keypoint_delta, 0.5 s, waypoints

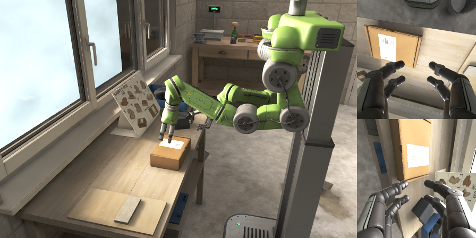R 92 658 1338, -64 74 19, -71 -67 21, 33, tips 18 -25 146, 18 24 146, -18 24 147, -18 -25 147. L -50 622 1145, -15 97 19, -14 17 -98, 50, tips 18 33 146, 18 -33 147, -18 -33 146, -18 33 147. Base. Camera 822, 0 43 90, 100 0 0

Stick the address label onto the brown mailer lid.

done
